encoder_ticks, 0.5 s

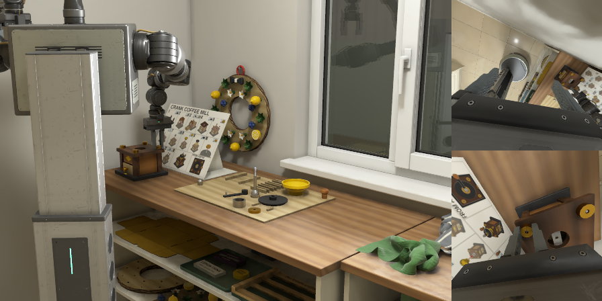R joints 74 8 -84 39 -80 -12 89, 639 -177 133, 0 0 -100, -49 87 0, 22. L joints 155 38 -127 117 -78 47 -150, 409 307 563, -1 0 -100, 79 -61 -1, 110. Torso joints 876. Base. Camera -1752 -443 666, 97 -1 -23, -1 -100 -1
2895,2139,1088,2489,1139,1909,3064,22,3811,2478,607,3380,1165,2582,338,110,876,0,0,2048

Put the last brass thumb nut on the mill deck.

2889,2133,1107,2473,1136,1893,3688,33,3811,2478,606,3379,1164,2582,337,110,876,0,0,2048
